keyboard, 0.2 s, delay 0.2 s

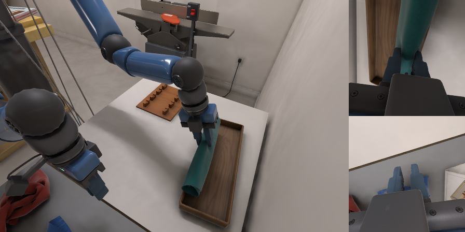R -159 416 183, 23 97 -13, 83 -26 -48, 16. L 111 422 344, 31 94 -12, -88 34 34, 22. Base. Camera 1323, 3 69 73, 100 -4 0

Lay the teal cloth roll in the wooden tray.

L> d17 f11 s7 x10
